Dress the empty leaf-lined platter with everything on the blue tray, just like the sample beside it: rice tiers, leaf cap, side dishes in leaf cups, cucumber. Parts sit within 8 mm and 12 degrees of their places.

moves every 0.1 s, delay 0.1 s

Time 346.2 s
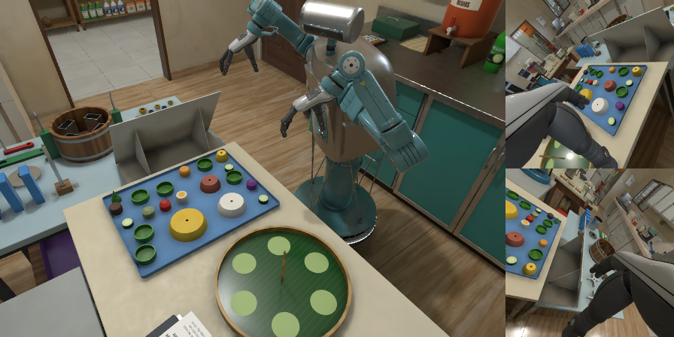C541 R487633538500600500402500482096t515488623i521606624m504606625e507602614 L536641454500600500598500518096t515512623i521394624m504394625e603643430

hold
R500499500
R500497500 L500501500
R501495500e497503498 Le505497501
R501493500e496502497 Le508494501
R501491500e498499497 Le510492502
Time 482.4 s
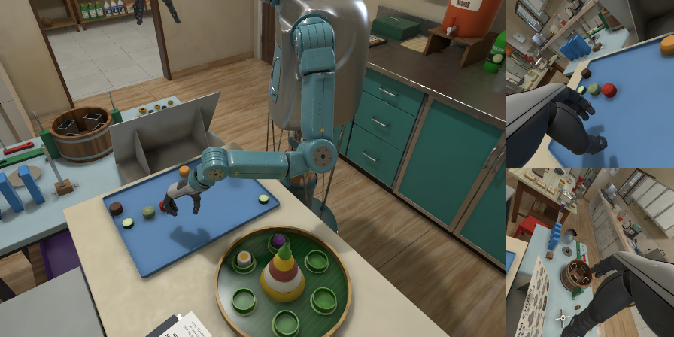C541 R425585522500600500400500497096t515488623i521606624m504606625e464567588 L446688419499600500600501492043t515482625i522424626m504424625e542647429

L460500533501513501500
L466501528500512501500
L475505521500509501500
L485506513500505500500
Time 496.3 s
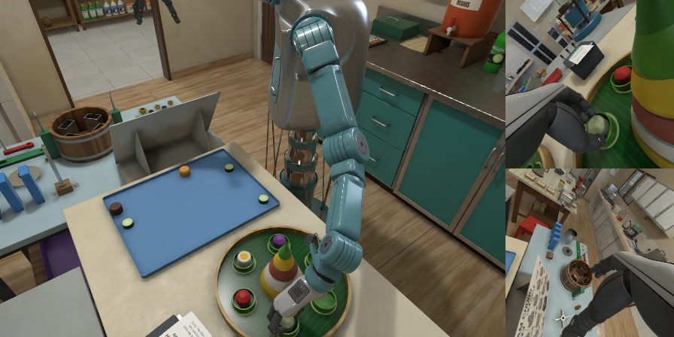C541 R425585522500600500400500497096t515488623i521606624m504606625e464567588 L519694339499600500584501554036t515478624i521427625m504427625e558632417

L498494501m500499500
L495483503
L486476510500502500500t500503500i500497500m500497500
L472476519500505500500
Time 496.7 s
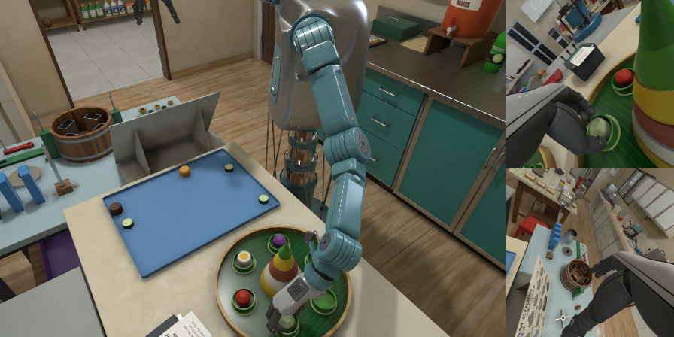C541 R425585522500600500400500497096t515488623i521606624m504606625e464567588 L518691339499600499584501554042t515482624i521425625m504425625e559632417

L461482528500507500500
L457489535500508500500
L458496540500509501500
L460499543500509501500
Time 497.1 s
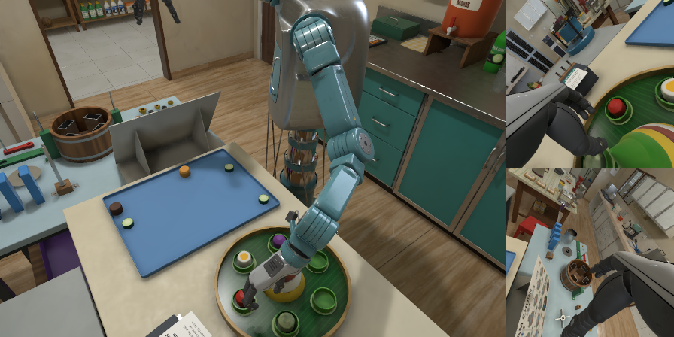C541 R425585522500600500400500497096t515488623i521606624m504606625e464567588 L504683350499600499589501546047t515484624i521422625m504422625e562634421

L463500546501509501500
L465500548501508500500
L468500549500508500500
L471500551500509500500e497513514
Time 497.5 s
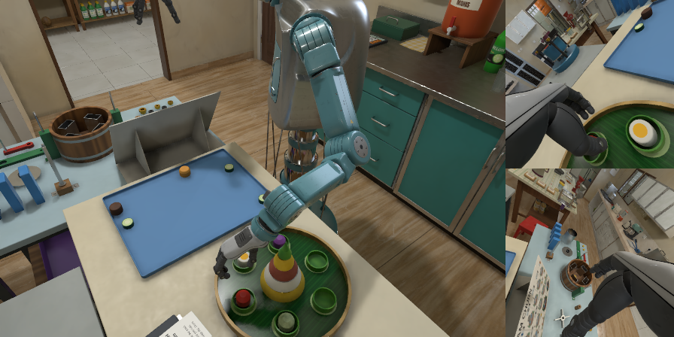C541 R425585522500600500400500497096t515488623i521606624m504606625e464567588 L488683368499600499594501535047t515484624i521422625m504422625e562639426

L473500552501509501500
L474500552501509501500
L475500553501509500500
L476500554500509500500
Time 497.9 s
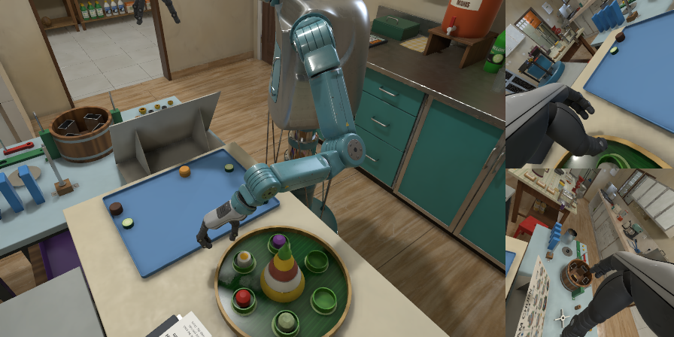C541 R425585522500600500400500497096t515488623i521606624m504606625e464567588 L476683390498600499597502523047t515484624i521422625m504422625e561644431

L476500554500508500500
L476500554501508500500
L476500553501509500500
L476500553501509500500e483511513
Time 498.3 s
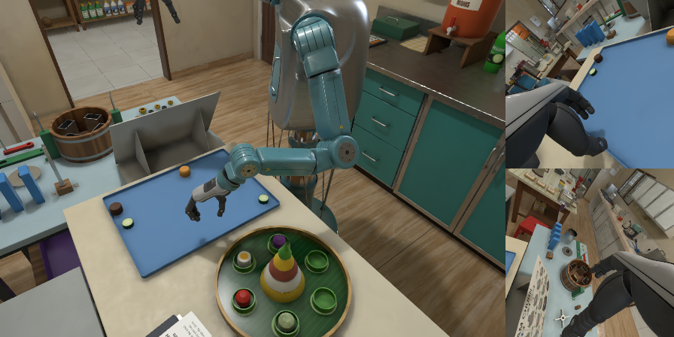C541 R425585523500600500400500497096t515488623i521606624m504606625e464567588 L466683412499600499599501511047t515484624i521422625m504422625e557648435

L477501553500508500500
L476500553500508501500
L476500554501509501500
L476500554501509500500
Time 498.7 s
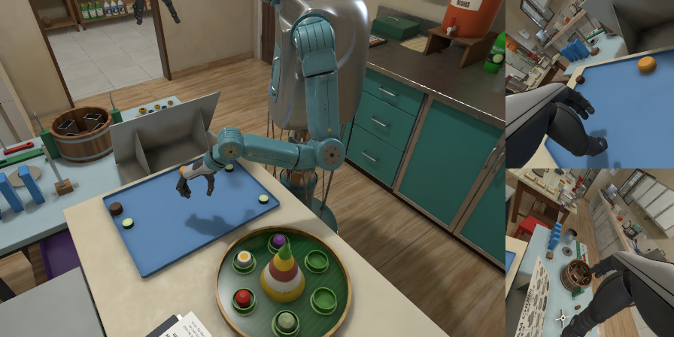C541 R425585523500600500400500497096t515488623i521606624m504606625e464567588 L456683434499600499600501499047t515484624i521422625m504422625e550653441

L476500553500509500500
L476500553500508500500
L477504553500508500500
L477510551501508500500
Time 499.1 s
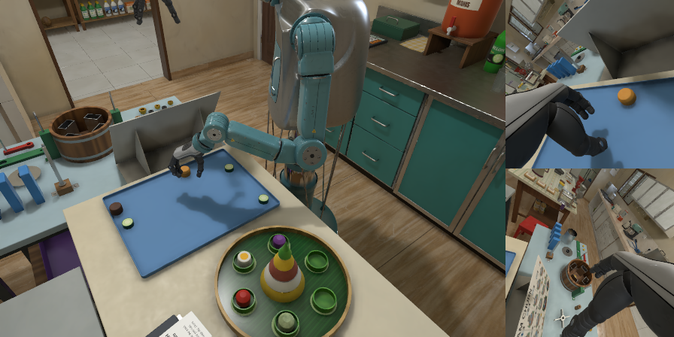C541 R425585522500600500400500497096t515488623i521606624m504606625e464567588 L446683456499600500599501487047t515484624i521422625m504422625e539656447

L481515542501507500500
L487519529500505500500
L494516515500503501500
L498509506
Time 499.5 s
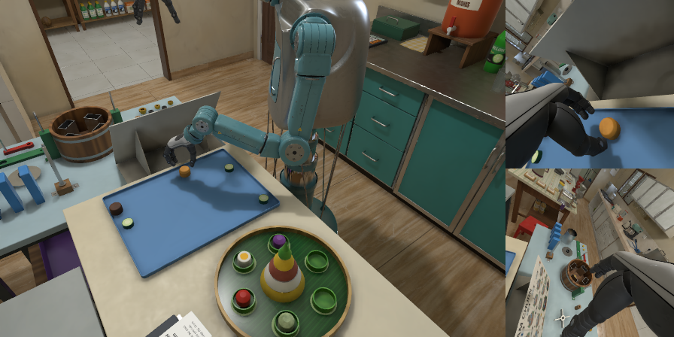C541 R425585523500600500400500497096t515488623i521606624m504606625e464567588 L438688474499600500597501477047t515484624i521422625m504422625e530658454

hold
hold
hold
L501508499e502502504
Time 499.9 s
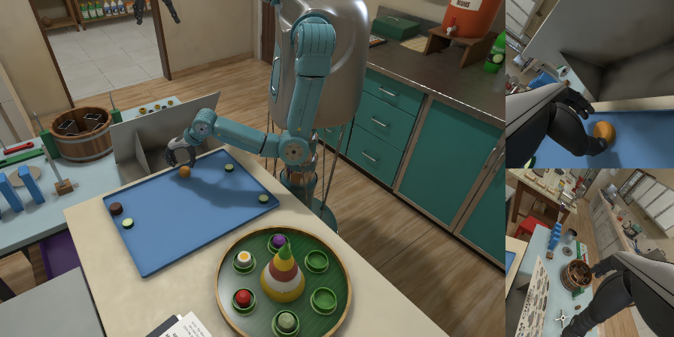C541 R425585522500600500400500497096t515488623i521606624m504606625e464567588 L437691475498600500597502476047t515484624i521422625m504422625e530658455

L501516499t500496500i500502500m500502500
L501518500t500491500i500508500m500508500
L500513500t500489500i500512500m500512500
L500507500t501497500i500502500m500501500
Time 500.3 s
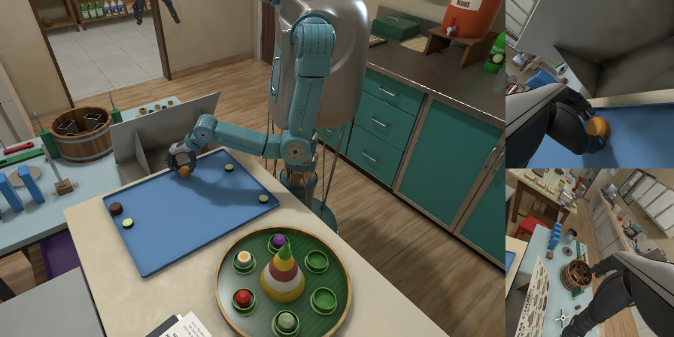C541 R425585523500600500400500497096t515488623i521606624m504606625e464567588 L438696475498600500597502476037t515479624i521427625m504427625e531659457

Lt501493498i499502499m500499499
Lt501489498i499503499m500499499
L500499500t501491498i500505499m500502499
L501490499t501491499i500507499m500503500
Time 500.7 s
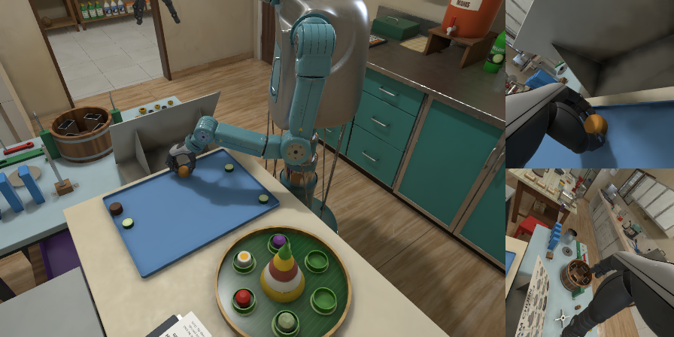C541 R425585522500600500400500497096t515488623i521606624m504606625e464567588 L438697475498600500597502476033t515476624i521428625m504427625e532659457

L503480497500498500500m500504500
L512470488500495500500
L523467479500492500500t500491498i500507499
L533471471500490500500
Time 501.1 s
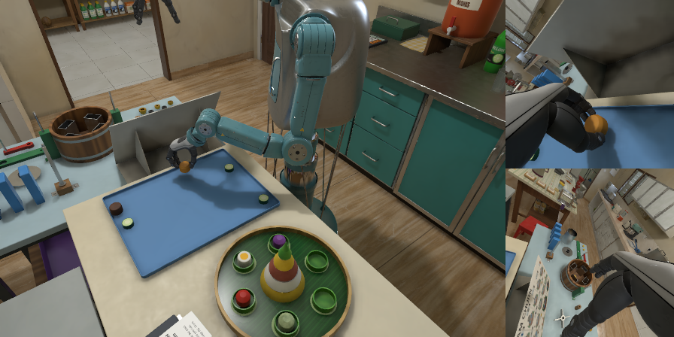C541 R425585523500600500400500497096t515488623i521606624m504606625e464567588 L441688472498600500598502481032t515476624i521429625m504429625e533659455

L538478466500488500500
L541486463500487499500
L542492462500486499500
L542496461500486499500e545493500
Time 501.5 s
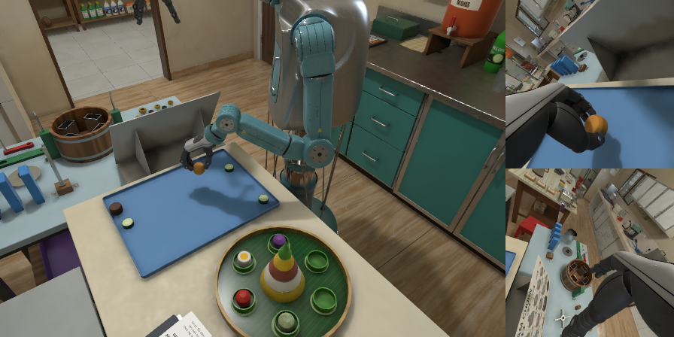C541 R425585522500600500400500497096t515488623i521606624m504606625e464567588 L457680458498600500600502498032t515476624i522429625m504429625e547657451

L542498461500486500500e545491503
L543500462500486500500
L543501462499486500500
L542500462499486499500
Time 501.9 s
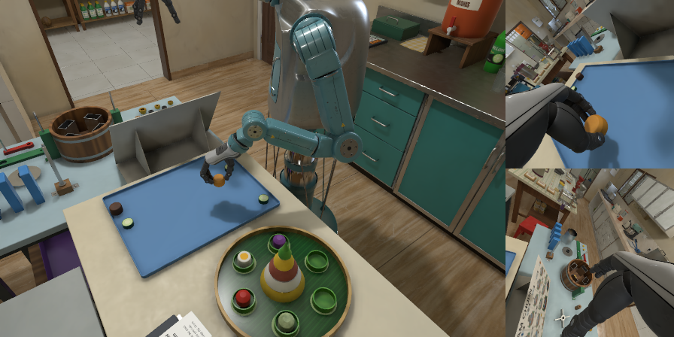C541 R425585522500600500400500497096t515488623i521606624m504606625e464567588 L475679442498600500598502518032t515476624i522429625m504429625e566653451

L542500462500486499500
L542500461500486500500
L543501461500486500500e535477506
L543501461499486499500e534473501
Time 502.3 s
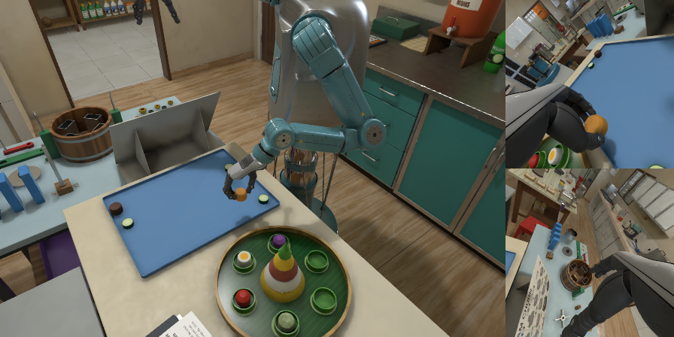C541 R425585522500600500400500497096t515488623i521606624m504606625e464567588 L492679426498600500593502537032t515476624i522429625m504429625e582646455

L542500462499486499500e529475503
L542500462500486500500e523481508
L542500461500486500500
L542500461500486500500
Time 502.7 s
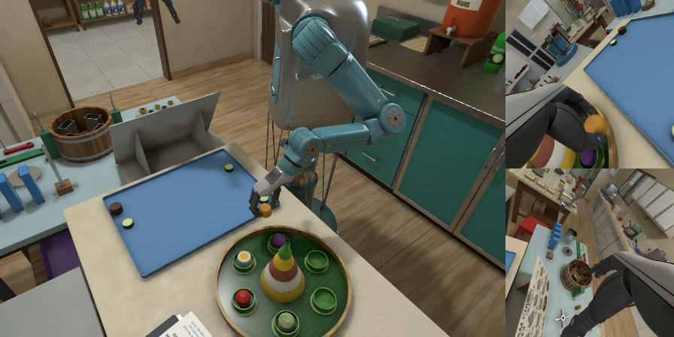C541 R425585522500600500400500497096t515488623i521606624m504606625e464567588 L510679410498600500583502555032t515476624i522429625m504429625e594636456

L543500462499486500500
L543501462499486499500e507494508
L542503462500486499500e503498506
L540510463500486500500e501499502
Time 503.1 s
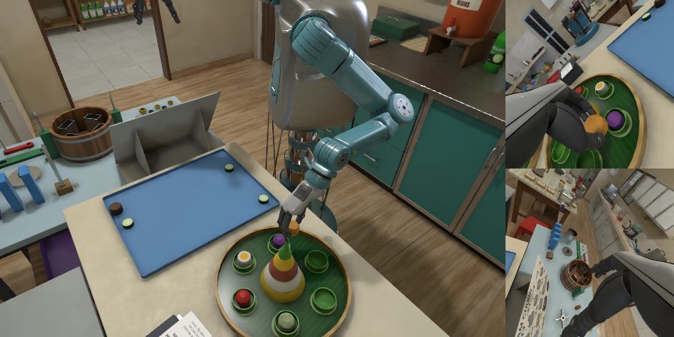C541 R425585523500600500400500497096t515488623i521606624m504606625e464567588 L528679394499600499571502571032t515476624i522429625m504429625e599631459

L537516466499488500500
L527520476499491499500
L515520486500495499500
L506514494500498500500
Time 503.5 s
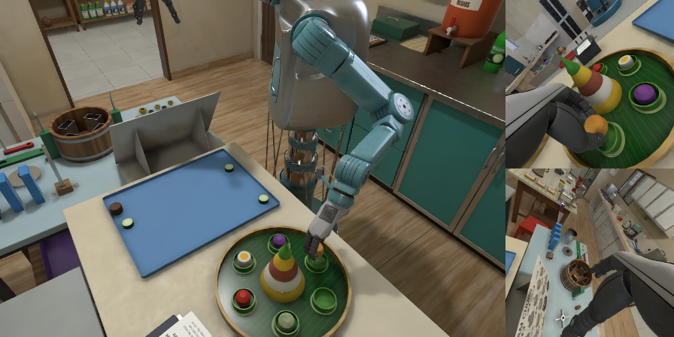C541 R425585522500600500400500497096t515488623i521606624m504606625e464567588 L541686382499600499559501581032t515476624i522429625m504429625e600631460

hold
hold
hold
L501505502
L502511503
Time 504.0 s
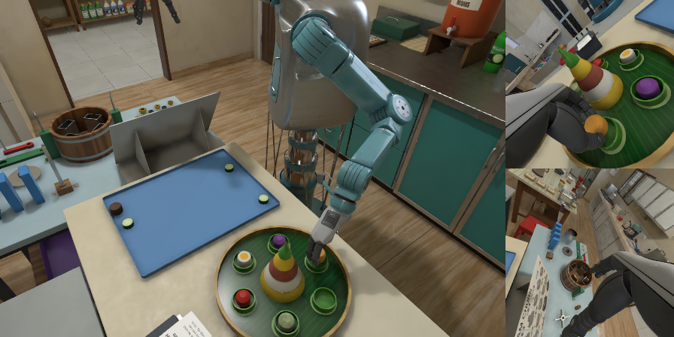C541 R425585523500600500400500497096t515488623i521606624m504606625e464567588 L542689381499600499558502581032t515476624i522429625m504429625e599632459

L502513502
L501511501t501493499i499505499
L501507500t500498500i500502500m500501500
L500503500t500501500i500499500m500499500
